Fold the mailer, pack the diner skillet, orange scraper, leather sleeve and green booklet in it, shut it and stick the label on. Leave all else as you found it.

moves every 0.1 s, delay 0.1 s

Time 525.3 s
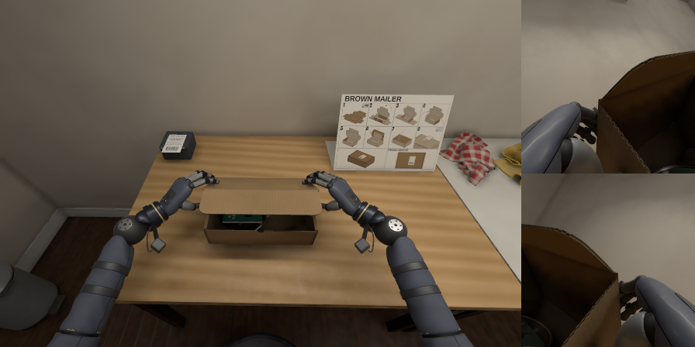C548 R539636349433556548469419551056t513512624i521583625m504581625r487577622l473579609e588632237 L464637349567556548469581450054t514485624i521414626m504417625r488418622l473419610e416632237 E500548

R518468506490499500500t501495500i500506500m500506500r500511500l500510500e542480511 Lt501500500m500503500
R517459505483500499500t500495500i500506500m500505500r500509500l500506500e561466516 Lt501501500i500505499m500501500
R510462503482503498500e565456517 Lt501502500
R503470500483506497500l500502499e554456515 Lt501502500i500503500
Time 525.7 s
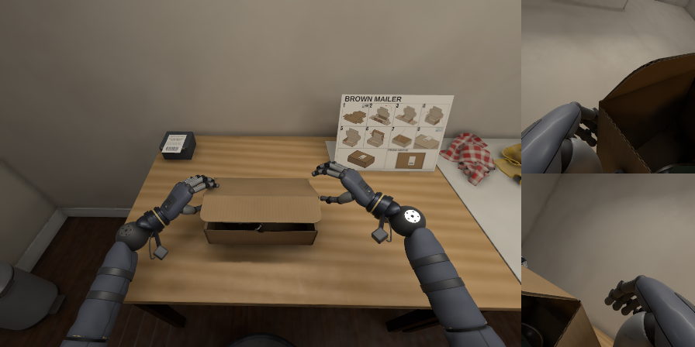C548 R546625350433561542468426559065t515507624i521587625m504587625r487587622l472589609e602625241 L464638348567554551469582453052t514484624i521416626m504419625r488423622l473421609e418633236 E500548

R497476497485507496500e531470512 Lt502502500
R492482496487509495500e509490510 Lt502502500
R489487496488511494500e494504510
R488489497488511493500e484512515 Lt502502500
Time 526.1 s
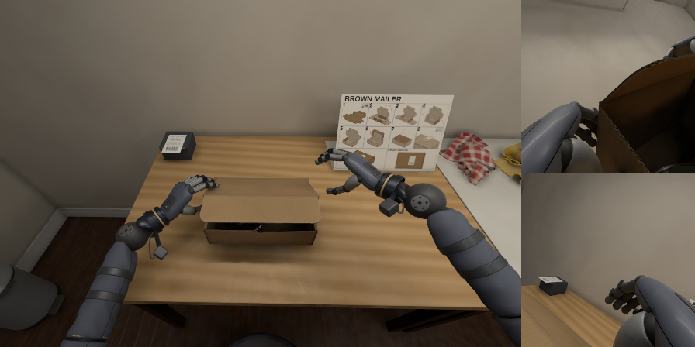C548 R545615349443576532472445579068t515505624i521588625m504588625r487589622l473587610e616613248 L464637348567554551469582453054t513486624i520415626m504419625r488423622l473421609e418633236 E500548

R482488496487513491500e476515525
R474488494486514489500e470514537 Li501502500
R463490491489511489500e464512542
R454494488493506489500
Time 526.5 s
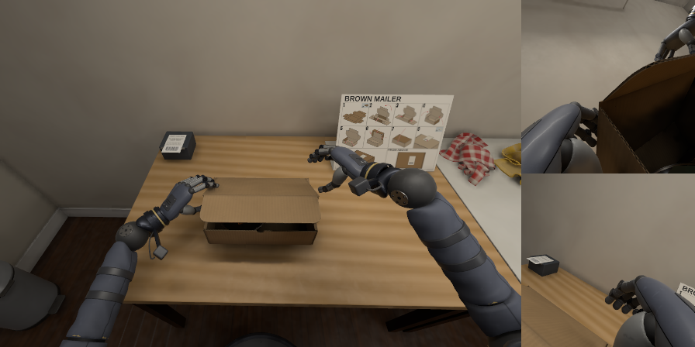C548 R537611347458587526481463591068t515505624i521588625m504588625r487589622l473587610e607618257 L464638348567554551469582453055t513488624i520416626m504419625r488423622l473421609e418633236 E500548

R446498485497502489500
R441500484499500490500
R438500484499499490500
R438500484499498490500e446498532
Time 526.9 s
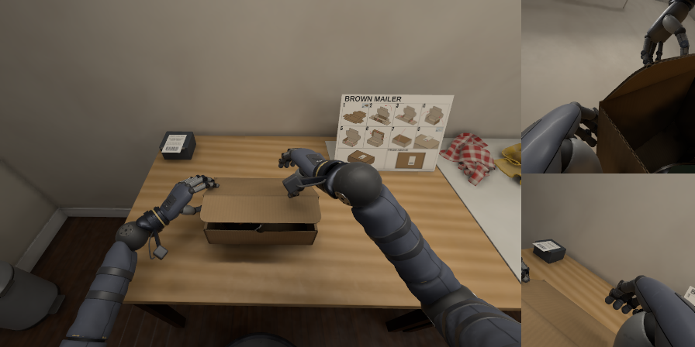C548 R515610341473594523482472594068t515505624i521588625m504588625r487589622l473587610e587622274 L464638348567555551469582452056t514488624i521415626m504419625r488423622l473421609e418633236 E500548

R438501483499498491500e455485537
R443501484499499491500e459481534
R466500491e472488519
R489500497500499498500
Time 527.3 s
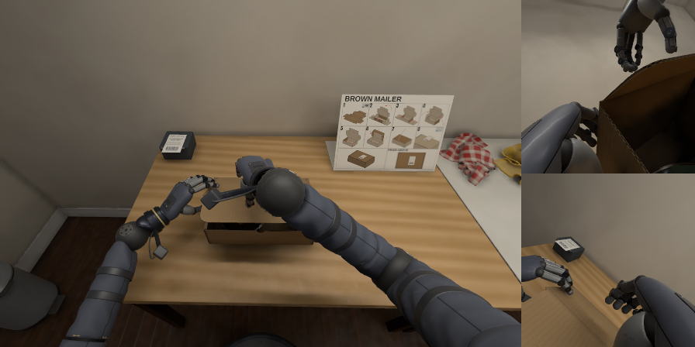C548 R489610334487597521476476594068t515505624i521588625m504588625r487589622l473587610e566617289 L464638348567555550469582452056t514488624i521415626m504419625r488423622l473421609e418633236 E500548

hold
hold
hold
hold
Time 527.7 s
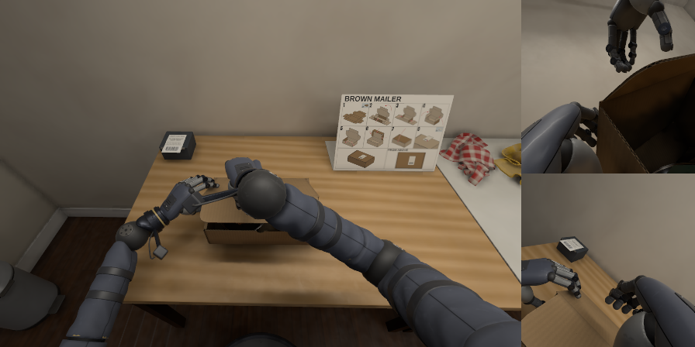C548 R486610333489597521475476594068t515505624i521588625m504588625r487589622l473587610e563616290 L464638348567555550469582452056t514488624i521415626m504419625r488423622l473421609e418633236 E500548

R500507499494501501500
R500515499489501501500e501499501 L499499500m500500501
R500518500487501500500e505494507 L492493503499500500500t501503501i500499500m500497501r500496500l500497500
R501517501487501500500e507491509 L484486507495500500500t501508501i500494500m500491500r500488500l499489500
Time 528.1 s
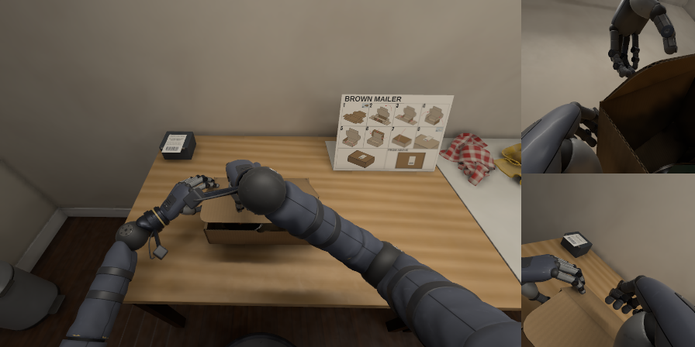C548 R486613332488598513476484596068t515505624i521588625m504588625r487589622l473587610e564616290 L464638348567555550469582452056t514488624i521415626m504419625r488423622l473421609e418633236 E500548

R500516500487500500500e506492507 L480483509486500501500t501511501i500491500m500488500r500484500l500486499
R500516500488500500500e503496503 L481484512478501503500t501509500i500492500m500490500r500487499
R500510500493501500500 L490490519477504509500m500495500l501495498
Rt501500500 L500497526480506515500l500497499
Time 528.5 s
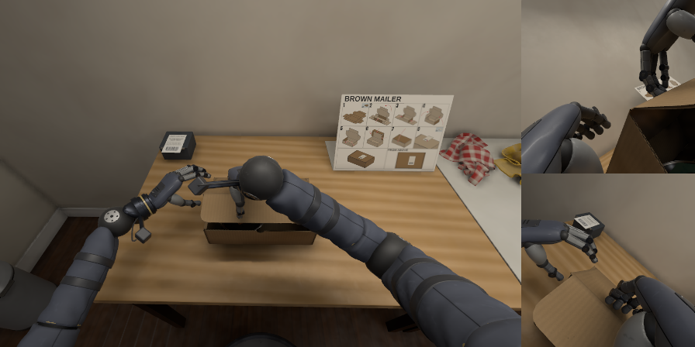C548 R486620332488599494477503597068t515505624i521588625m504588625r487589622l473587610e566613293 L457632351566565538466571438077t515499625i521407626m504408626r488408622l472408608e402625242 E500548

R501502500 L505502532482508519500r500499500
Ri501500500 L507504535482509521500
L508504535483509522500
Rm501499500 L510505534484509521500
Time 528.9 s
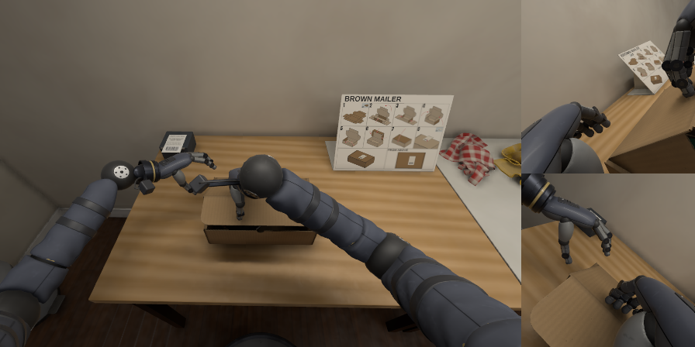C548 R486621332488599493477505597069t515505624i521588625m504589625r487589622l473587610e566613293 L457633363548587508444538427080t515501625i521406626m504406626r488405621l472405607e395611269 E500548

L510509530486508519500
L509515524489506516500
L507524514494503509500
Rt499501500 L506532504498501504500
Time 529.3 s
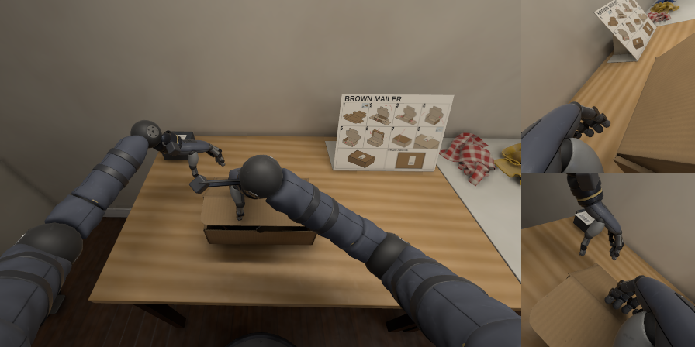C548 R486621332488599493477505597069t516505624i522588625m505589625r487589622l473587610e565613293 L460639375521596483429504430080t515501625i521406626m504406626r488405621l472405607e407600293 E500548

Ri499500500 L505536499
Rm499499500 L505533497
L504521494
R500501500501500500500m499499501 L503508490
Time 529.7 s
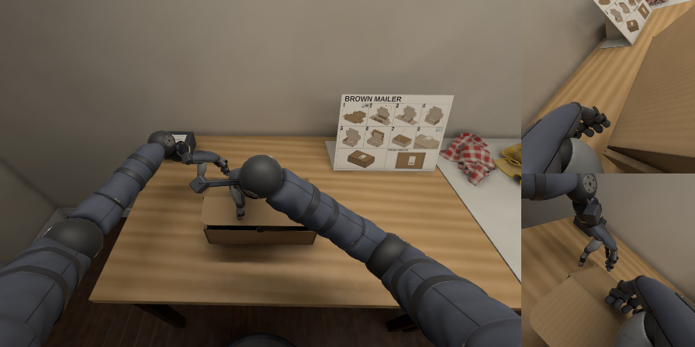C548 R486621332488599493477505597069t515505624i521588625m504589625r487589622l473587610e566613293 L462653376518597481428500430080t515501625i521406626m504406626r488405621l472405607e414603294 E500548

R500505498512500500500t499502501 L501501493
R500510496523500500500 L501500497
R500511496525500500500
R500511498521500500500m500500499
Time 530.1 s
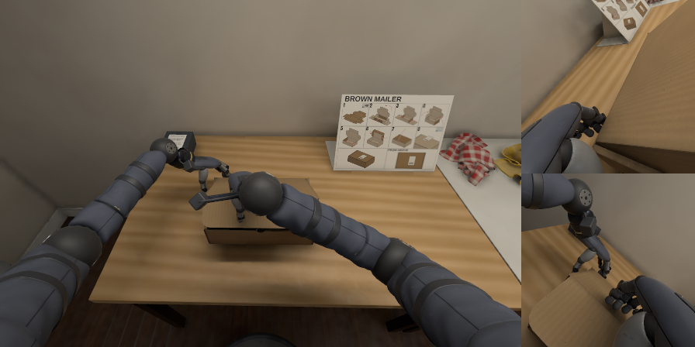C548 R487623332488599509477488597069t515504625i521588625m504588626r487589622l473587610e569615290 L463655373518597482428500430080t515501625i521406626m504406626r488405621l472405607e413605292 E500548

R500512502516499500500t499503500
R500512505513499500500
R501512509509500500500t499505499e508501496
R501512512505500500500e506499500
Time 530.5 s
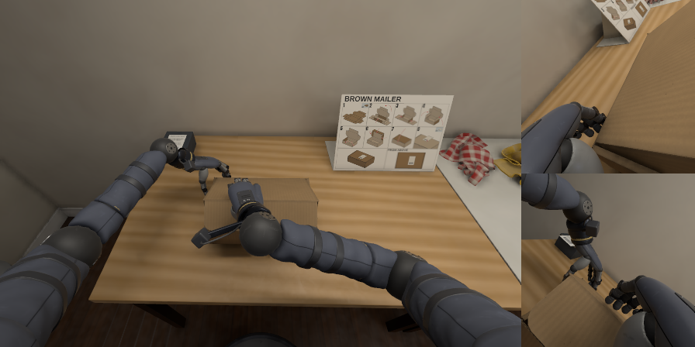C548 R486628333488593534477464590071t515503625i521588625m504588625r487589622l473587610e574619285 L463655373518597482428500430080t515501625i521406626m504406626r488405621l472405607e413605292 E500548

R501511516500500500500t498507500e503498502
R501511518496500500500e501497503
R501511516495500500500t498508500e500497504
R501511512496500500500e500498502
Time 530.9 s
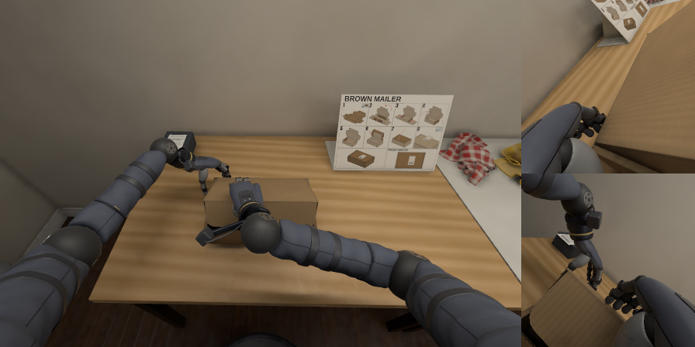C548 R486633338489594533477465591071t515503624i521588625m504588625r487589622l473587610e575618286 L463655373518597482428500430080t515501625i521405626m504406626r488405621l472405607e413605292 E500548

R501512507t498508500e501500499
R501514503t498508500
R501515500501500500500i501498500m501500500
R501515499501500500500t498509501
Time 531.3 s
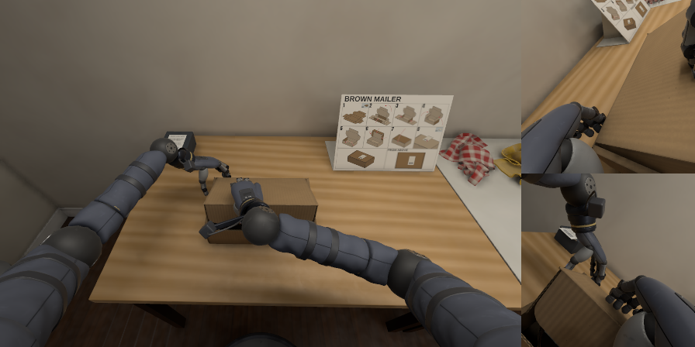C548 R486637340488595531477467592071t515503624i521590625m504589625r487589622l473587610e575618286 L463655373518597482428500430080t515501625i521405626m504406626r488405621l472405607e412605292 E500548

R501513499m501499501
R500510499497501500500t498507501i500500501m500502501r500503500l499506498
R500504493495501499500i500501501
R500498487495500499500
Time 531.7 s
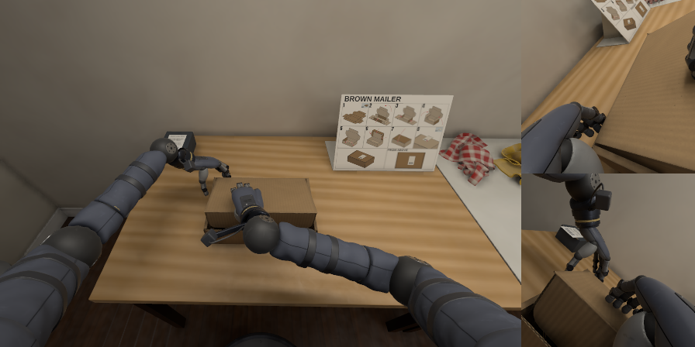C548 R486641339488594531477467591072t515503624i521590625m504591625r487590622l473588609e576620283 L463655373518597482428500430080t515501625i521405626m504406626r488405621l472405607e412605292 E500548

R500496485495499500500t498506501
R499497484495499500500t500501500
R500506487494500500500t501495500i500496501m500496500e499501499
R499517492493500500500t502494499i500495501m500495500e500501498
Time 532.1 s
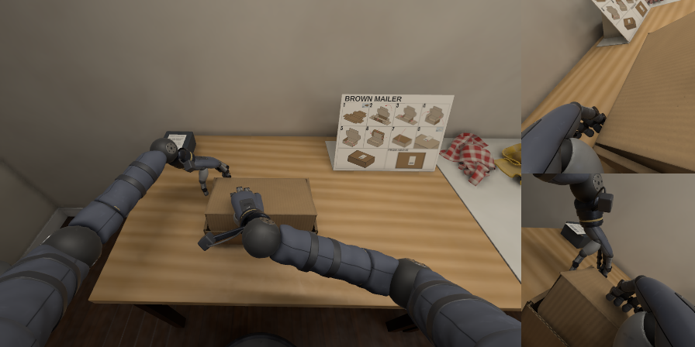C548 R486639332488596526477472593071t513509625i521595625m504595626r487592622l472592608e575620282 L463655373518597481428500430080t515501625i521405626m504406626r488405621l472405607e413605291 E500548

R500520497494500500500i500495501m500494500
R500518498495500500500i500496500
R500516499495500500500m501495500
R500514500496500500500t500499500i500500499
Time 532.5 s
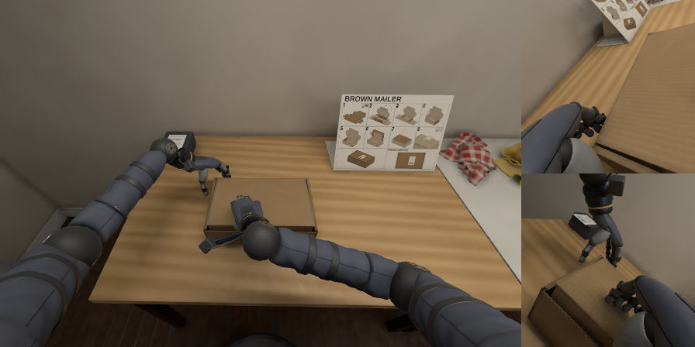C548 R486646330488598518477480595073t515503624i521590626m504593625r487592622l472592608e576621281 L463655373518597482428500430080t515501625i521405626m504406626r488405621l472405607e413605292 E500548

R500509500i500502499
R500501500i500503500m500496500
R500489500
R500476500
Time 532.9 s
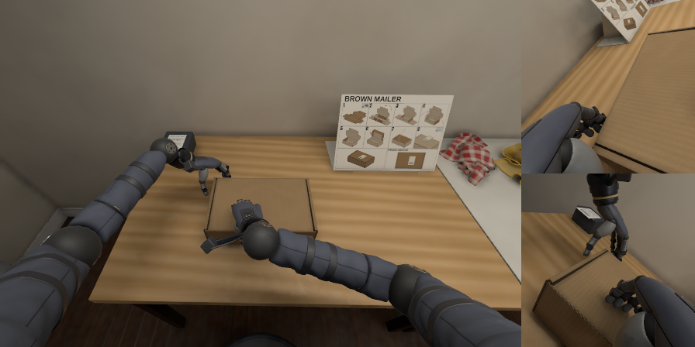C548 R486650330488598515477483596073t515502624i521590625m505590625r487592622l472592608e576622280 L463655373518597482428500430080t515501625i521405626m504406626r488405621l472405607e413605292 E500548

R500470500m500502500
R500472500m500503500e496492513
R500483500
hold
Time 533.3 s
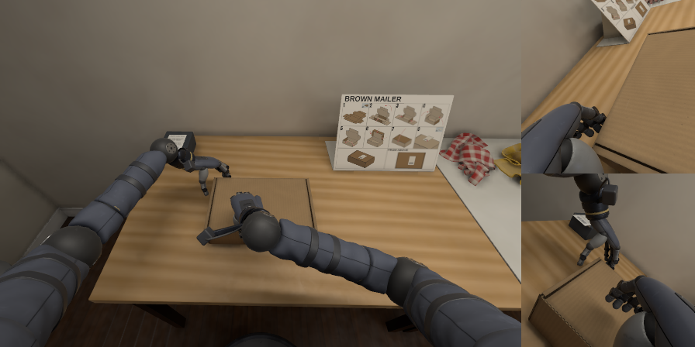C548 R486639330488598515477483596074t515502624i521592626m504590625r487592622l472592608e574620284 L463655373518597482428500430080t515501625i521405626m504406626r488405621l472405607e413605292 E500548

hold
hold
R499470500 L495487507501499499500
R499446500 L492472513502496499500
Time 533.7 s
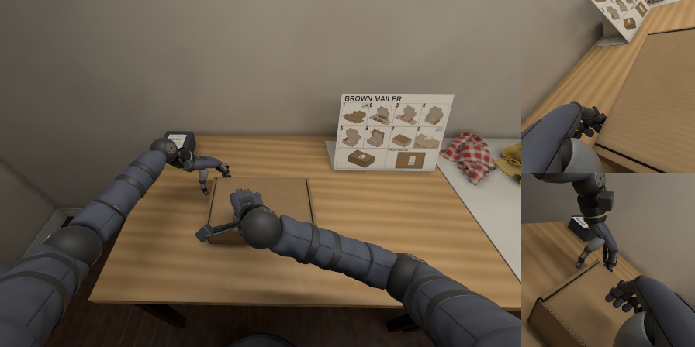C548 R486632330488598515477483596074t515502624i521592626m504591625r487592622l472592608e573618286 L462653374519597482429501430080t515501625i521405626m504406626r488405621l472405607e412604292 E500548

R500460500 L495453511506489499500
R500487500 L500445504509484499500e474492489
L502462499506489499500
L502487499
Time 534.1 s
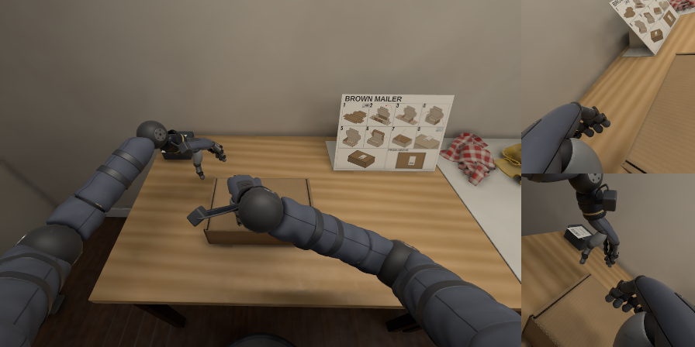C548 R486622330488598515477483596074t515502624i521592626m504591625r487592622l472592608e570615290 L462635378522597494441509420080t515501625i521405626m504406626r488405621l472405607e406601290 E500548

hold
hold
hold
hold
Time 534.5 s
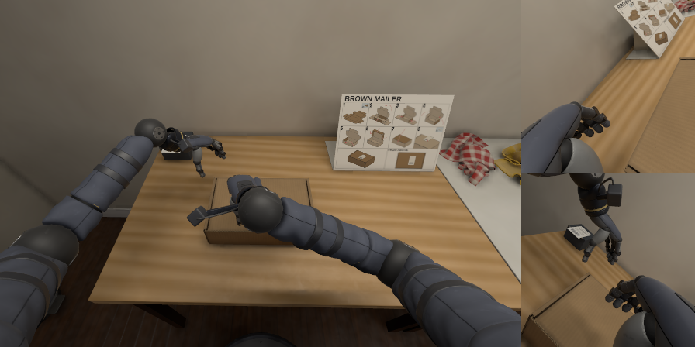C548 R486623330488598515477483596074t515502624i521592626m504591625r487592622l472592608e570615289 L462634378522597494442509419080t515501625i521405626m504406626r488405621l472405607e405601290 E500548

B504500500
B515500500
L500501501500500500500 B530500500
B544500500
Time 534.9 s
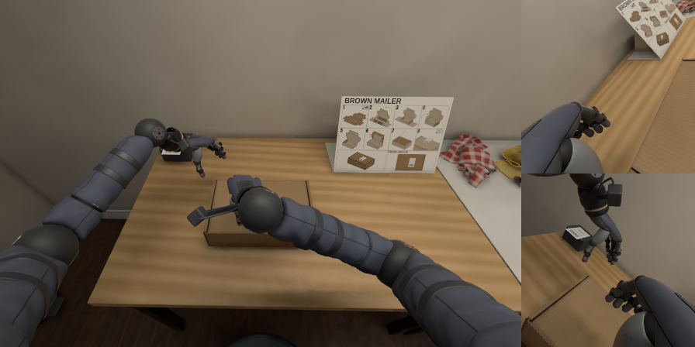C548 R486622331488598515477482596074t515502624i521592626m504591625r487592622l472592608e570616290 L462633378522597495442509419080t515501625i521405626m504406626r488405621l472405607e404601290 E500548

B552500500
B553500500
L501500500 B549500500
B539500500
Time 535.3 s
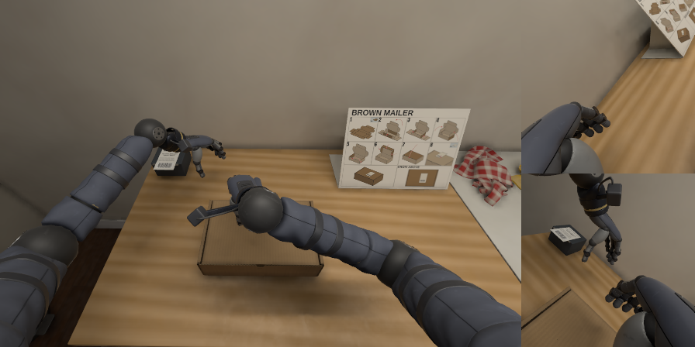C548 R486623330488598514477483596074t515502624i521592626m504591625r487592622l472592608e570615286 L462634377522597494442509419080t515501625i521405626m504406626r488405621l472405607e404601286 E500548

B525500500
B510500500
hold
hold
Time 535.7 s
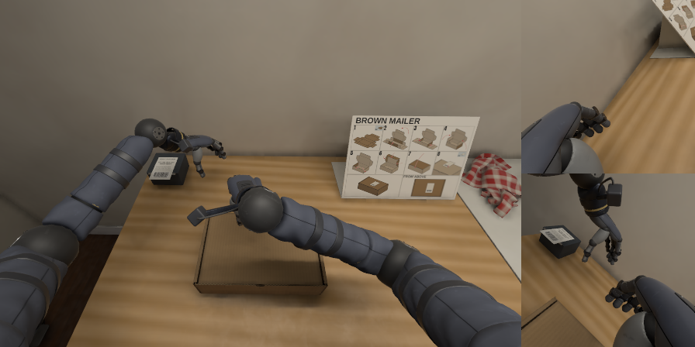C548 R486623330488598514477483596074t515502624i521592626m504591625r487592622l472592608e570615289 L462634377522597494442508419080t515501625i521405626m504406626r488405621l472405607e405601289 E500548

hold
hold
hold
hold
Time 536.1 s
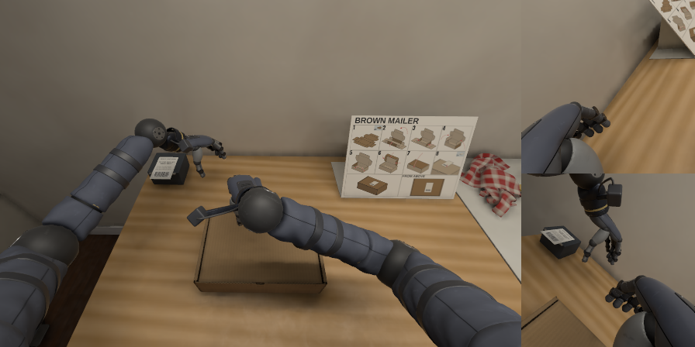C548 R486623330488598515477483596074t515502624i521592626m504591625r487592622l472592608e570615289 L462634377522597495442509419080t515501625i521405626m504406626r488405621l472405607e404601290 E500548

hold
L474498491509490500500
L449497483517481500500
L438495477520478500500
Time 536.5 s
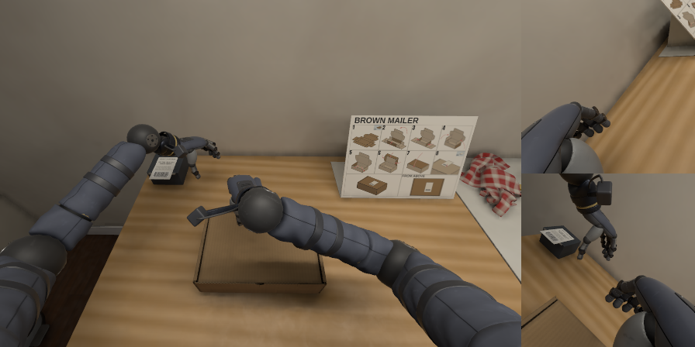C548 R486623330488598514477483596074t515502624i521592626m504591625r487592622l472592608e569615289 L454634375521598505450516415080t515501625i521405626m504406626r488405621l472405607e400602285 E500548

L439494477521478500500
L442495479521478501500
L445496480520478501500e492517438
L445496481520478500500e510529439
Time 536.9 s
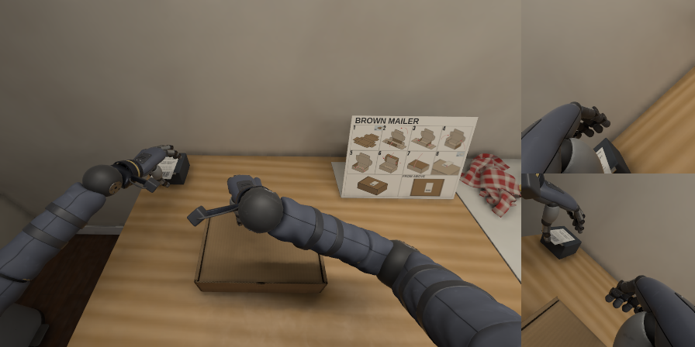C548 R486622330488598515477483596074t515502624i521592626m504591625r487592622l472592608e570615290 L428631368513590541479543412080t515501625i521405626m504406626r488405621l472405607e384605258 E500548

L446497482519480500500e524534446
L464499487512487501500e520524467
L486501495e509510488
L498500501501498501500e503503499
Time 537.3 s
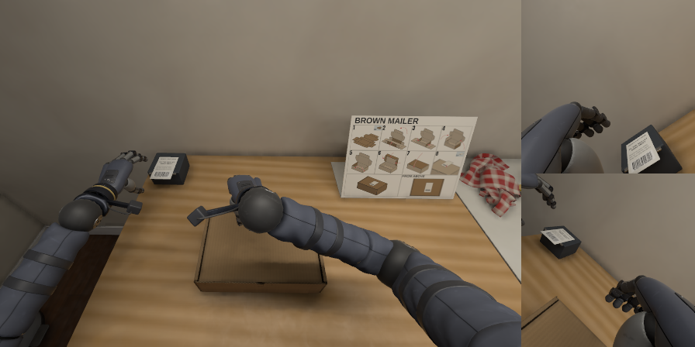C548 R486622330488598515477483596074t515502624i521592626m504591625r487592622l472592608e570615290 L410629362502579561499561421080t515501625i521405626m504406626r488405621l472405607e390616237 E500548

Le502501500
hold
hold
Le489491501
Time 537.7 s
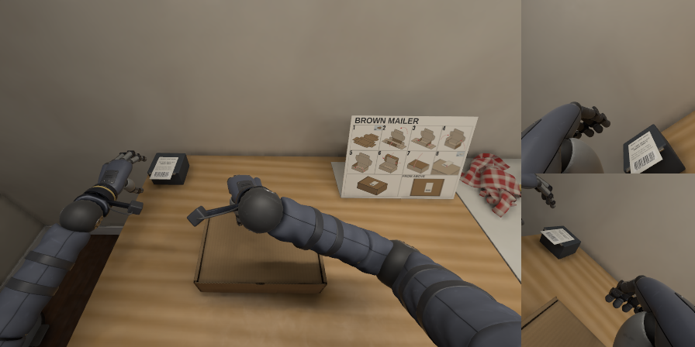C548 R486623330488598515477483596074t515502624i521592626m504591625r487592622l472592608e570615290 L410630362500579562499562421080t515501625i521405626m504406626r488405621l472405607e391617236 E500548

Le480481503
Le478477504
Le480476505
Le481476506
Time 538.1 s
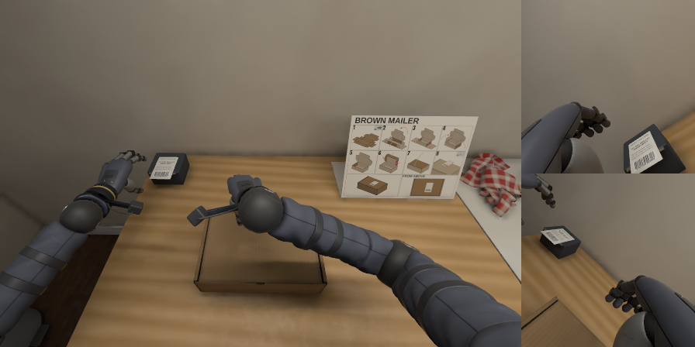C548 R486622330488598515477483596074t515502624i521592626m504591625r487592622l472592608e570615290 L410630362500579562499562421080t515501625i521405626m504406626r488405621l472405607e384610237 E500548

Le482475507
Le483475508
Le485475509
Le486475510
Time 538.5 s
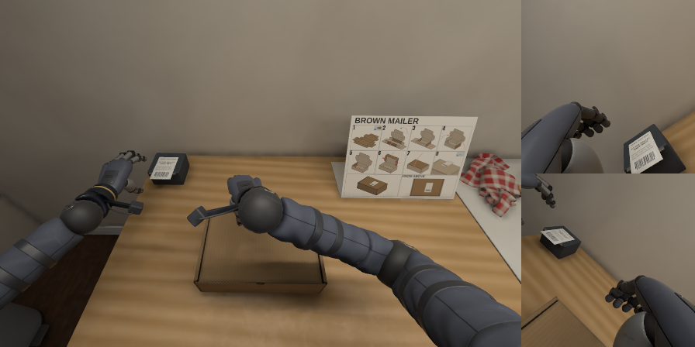C548 R486623330488598515477483596074t515502624i521592626m504591625r487592622l472592608e570615290 L410630362500579562499562421080t515501625i521405626m504406626r488405621l472405607e376600240 E500548

Le487475510
Le489475511
Le491476511
Le493478511
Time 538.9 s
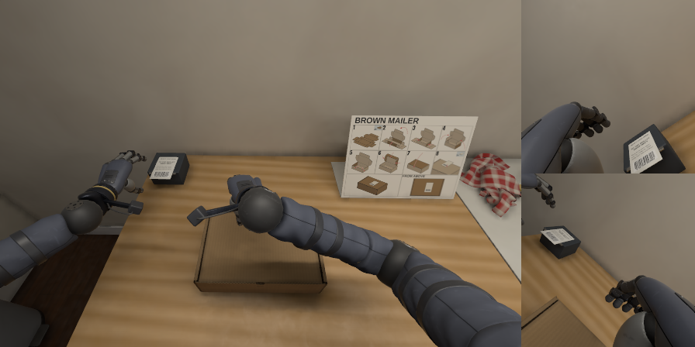C548 R486622330488598515477483596074t515502624i521592626m504591625r487592622l472592608e570615290 L410630362500579562499562421080t515501625i521405626m504406626r488405621l472405607e371589245 E500548

Le495484508
hold
hold
hold
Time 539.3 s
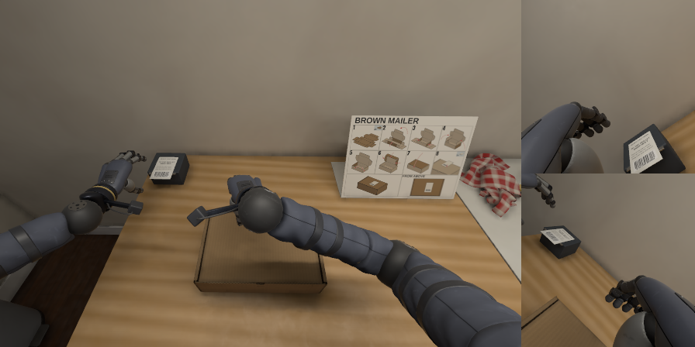C548 R486622330488598515477483596074t515502624i521592626m504591625r487592622l472592608e570615290 L410630362500579562499562421080t515501625i521405626m504406626r488405621l472405607e369582248 E500548

hold
Lt500502500i499497500m500510499r500506500l500501500
Lt500506499i497493499m500533485r500528494l502517504
Lt500510499i495491499m501547462r501549472l505544494
Lt500509498i495492498m502536455r502544453l507554469
Li497496499m502516466r501524454l504536452
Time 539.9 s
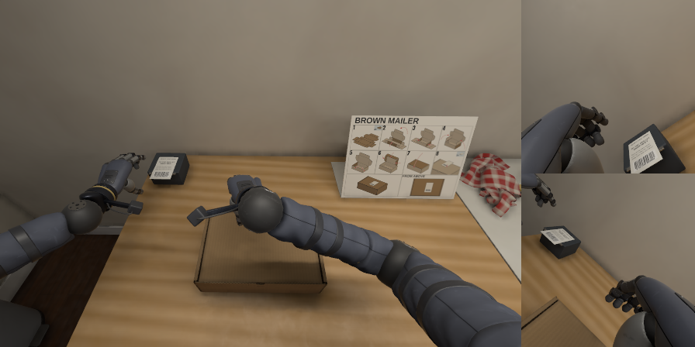C548 R486622330488598515477483596074t515502624i521592626m504591625r487592622l472592608e570615290 L410630362500579562499562421072t515507624i518398625m505441609r488436613l475426610e369582248 E500548

Lr501506477l501511463
Lm500501495l499499482
Lt502501500m500500498r501500498l500498495
L500504501502500500500t500490502i500507502r500500496l501499497
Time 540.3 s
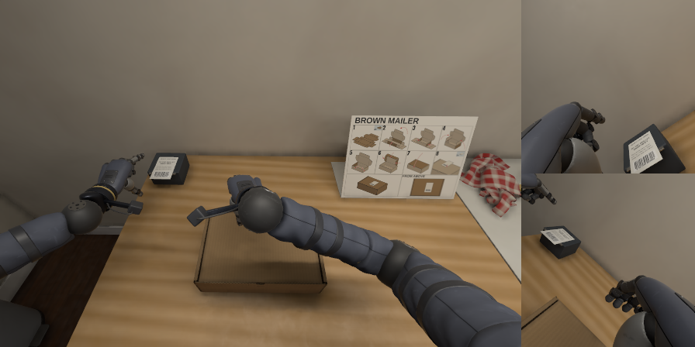C548 R486622330488598515477483596074t515502624i521592626m504591625r487592622l472592608e570615290 L410630362500579562499562421071t515512623i515394624m506457575r490460570l478462563e369582248 E500548

L500512503507500500500t500484502i500511502
L501519504510500500500t499486501i500512501r500500498
L501521504511500500500t499491500i500512500
L500521504511500500500t500491500i500510500
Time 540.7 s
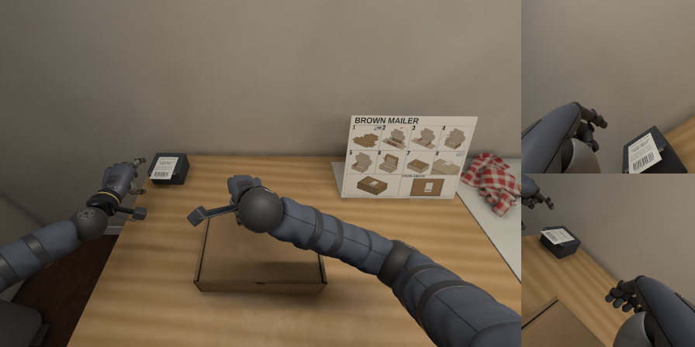C548 R486622330488598515477483596074t515502624i521592626m504591625r487592622l472592608e570615290 L410634364500573568499568427052t516498625i515405626m506456574r490460567l479461560e372590247 E500548

L500522504511500500500t500488500i500511500e520534494
L500522504512500500500t500488500i500511500e520530498
L500521504512500500500t500490500i500511500
L501521504511500500500t500492500i500512500
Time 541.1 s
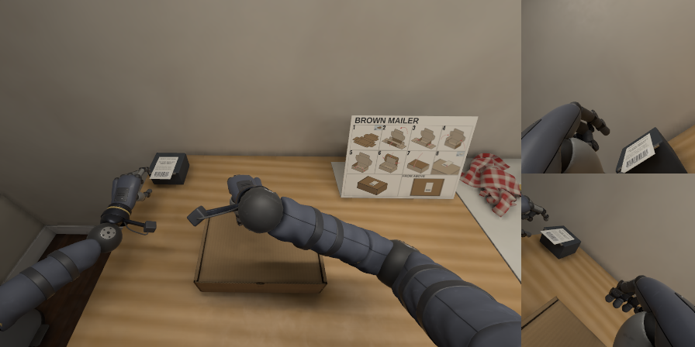C548 R486622330488598515477483596074t515502624i521592626m504591625r487592622l472592608e570615290 L409643366500561580499580439033t515485625i515419626m506456574r490460566l479461560e380605244 E500548

L501520506511500500500t500491500i500511500
L501519508509500500500t500496500i500506500
L501516512506500500500t500496500i500504500
L501512515504500500500t500497499i500504499
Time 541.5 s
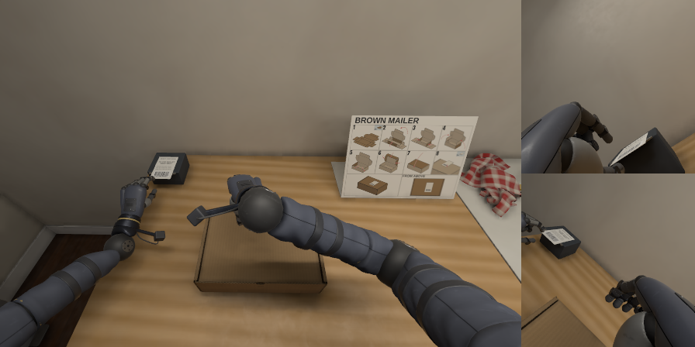C548 R486622330488598515477483596074t515502624i521592626m504591625r487592622l472592608e570615290 L410651369501547588500588453017t515476625i515432626m506456574r490460566l479461560e388612249 E500548

L501507515t500492498i500509498m500500498r500500498l500500498
L501503515501500500500t500498500i499500500m500500501r500500499l500501500
L500501514m500500501
L500500514r500500501l500500501
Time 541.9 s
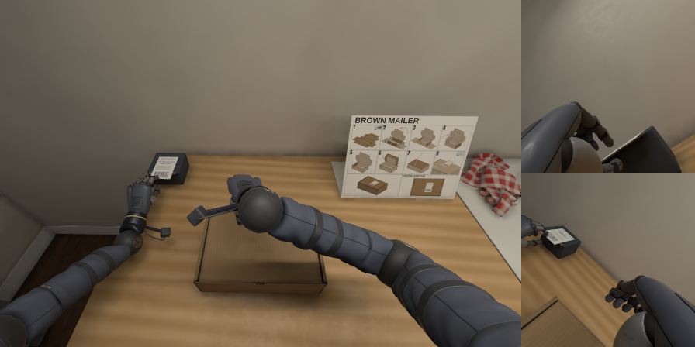C548 R486622330488598515477483596074t515502624i521592626m504591625r487592622l472592608e570615290 L410655376501544590499590456008t515470624i515438625m506456573r490460565l479461559e393615257 E500548

L501499514t500501500
L500500512i500499500
hold
hold
